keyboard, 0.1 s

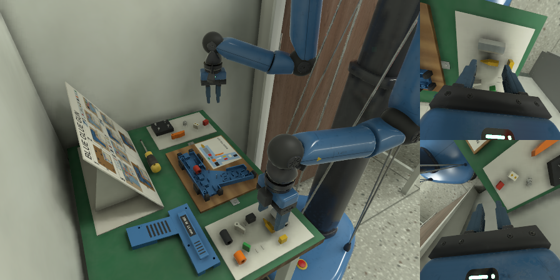R 7 541 946, 0 100 0, -99 0 -10, 27. L 156 598 430, 0 100 0, 47 0 -88, 58. Base. Camera 1432, -1 62 78, 100 1 0

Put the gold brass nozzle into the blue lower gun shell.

L> f8 w1
